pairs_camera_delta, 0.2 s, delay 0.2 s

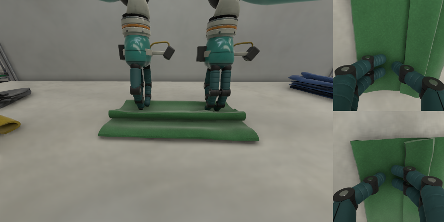R 116 -19 310, 1 93 36, -4 36 -93, 8, tips 0 -13 146, 12 12 147, -12 12 147. L -65 -25 314, 0 93 36, -4 36 -93, 8, tips 0 13 146, 12 -12 147, -12 -12 147. Base. Head 0 25. Camera 945, 0 -91 -42

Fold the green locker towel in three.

R: position x=+0 y=+4 z=+2 thumb thumb_x=+0 thumb_y=+0 thumb_z=-1 index index_x=+0 index_y=+0 index_z=+0 middle middle_x=+0 middle_y=+0 middle_z=+0 | L: position x=+0 y=+1 z=+1 grip=-1 thumb thumb_x=+0 thumb_y=+0 thumb_z=+0 index index_x=+0 index_y=+0 index_z=+0 middle middle_x=+0 middle_y=+1 middle_z=-1 | head pan=+0.0 tilt=-0.1
